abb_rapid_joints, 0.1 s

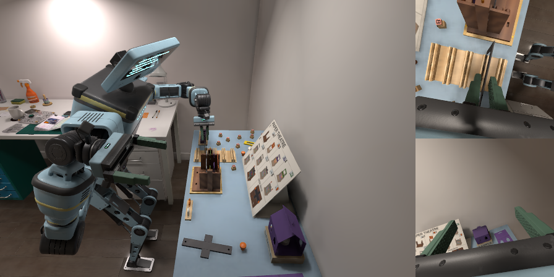R joints 24 60 72 131 -109 80 19, 366 -543 464, 99 -12 -9, -13 -99 -8, 110. L joints 104 40 -76 115 -94 82 -18, 461 102 126, 5 -30 -95, -100 0 -5, 16. Torso joints 400. Base. Camera 499 -947 778, -2 85 -53, 100 2 0
T_ROB_R: MoveAbsJ [24.2,60.1,72.0,131.2,-108.6,80.0,19.0], vmax, fine, tool0;
T_ROB_R: g_MoveTo 110.0;
T_ROB_L: MoveAbsJ [104.2,40.4,-75.6,114.8,-94.1,81.8,-17.8], vmax, fine, tool0;
T_ROB_L: g_MoveTo 16.0;
Set_torso [400.0];
Set_base [0.0,0.0,0.0];

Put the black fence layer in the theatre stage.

T_ROB_L: MoveAbsJ [104.0,40.4,-75.7,114.8,-94.4,81.6,-17.8], vmax, fine, tool0;
Set_base [-0.3,0.1,0.0];
